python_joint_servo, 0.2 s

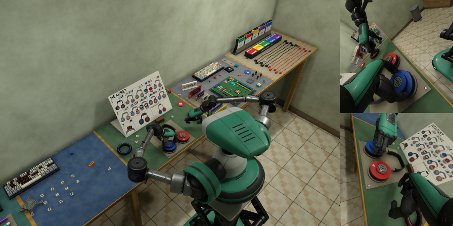R joints 119 75 -117 119 92 -44 -2, 475 -216 61, 0 0 -100, 72 70 0, 28, tips 16 17 107, 16 77 108, 7 44 74, -10 40 66, -21 39 60. L joints 102 37 -101 96 119 -54 -50, 471 9 46, 1 1 -100, 13 99 1, 67, tips 19 -5 125, 23 -88 125, 6 -87 125, -10 -41 58, -22 -40 53. Torso joints 220. Base. Camera -373 787 1426, 53 -49 -70, -68 -73 0
right.servo_j([2.069, 1.312, -2.039, 2.077, 1.606, -0.766, -0.041])
right.gripper.move(0.028)
right.move_thumb(0.016, 0.017, 0.107)
right.move_index(0.016, 0.077, 0.108)
right.move_middle(0.007, 0.044, 0.074)
right.move_ring(-0.010, 0.040, 0.066)
right.move_little(-0.021, 0.039, 0.060)
left.servo_j([1.778, 0.637, -1.763, 1.669, 2.079, -0.938, -0.874])
left.gripper.move(0.067)
left.move_thumb(0.019, -0.005, 0.125)
left.move_index(0.023, -0.088, 0.125)
left.move_middle(0.006, -0.087, 0.125)
left.move_ring(-0.010, -0.041, 0.058)
left.move_little(-0.022, -0.040, 0.053)
torso.move(0.220)
base.move(0.000, 0.000, 0.000)

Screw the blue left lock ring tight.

right.servo_j([2.054, 1.204, -2.018, 2.074, 1.548, -0.751, 0.096])
left.servo_j([1.795, 0.648, -1.751, 1.675, 2.084, -0.955, -0.859])
left.gripper.move(0.070)
left.move_thumb(0.016, -0.005, 0.125)
left.move_index(0.023, -0.090, 0.125)
left.move_middle(0.006, -0.089, 0.125)
left.move_ring(-0.010, -0.040, 0.064)
left.move_little(-0.021, -0.039, 0.056)
